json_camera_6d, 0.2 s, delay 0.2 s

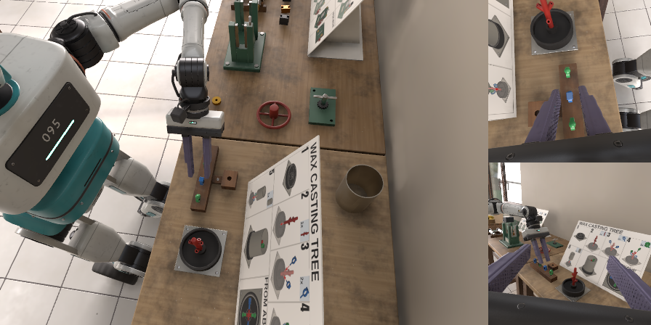R -373 216 467, 81 -50 31, 59 74 -34, 128. L -117 25 796, -2 85 53, -99 -8 8, 32. Base. Camera 794, -4 -47 -88
{"right": {"position": [-0.373, 0.216, 0.467], "rotation": [0.057, -0.453, -0.890, 0.587, 0.736, -0.337], "gripper": 0.128}, "left": {"position": [-0.117, 0.025, 0.796], "rotation": [-0.113, 0.526, -0.843, -0.993, -0.079, 0.084], "gripper": 0.032}, "base": [0.000, 0.000, 0.000]}

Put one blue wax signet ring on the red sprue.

{"right": {"position": [-0.373, 0.216, 0.467], "rotation": [0.057, -0.453, -0.890, 0.587, 0.736, -0.337], "gripper": 0.128}, "left": {"position": [-0.117, 0.042, 0.819], "rotation": [-0.141, 0.529, -0.837, -0.990, -0.103, 0.101], "gripper": 0.032}, "base": [0.000, 0.000, 0.000]}
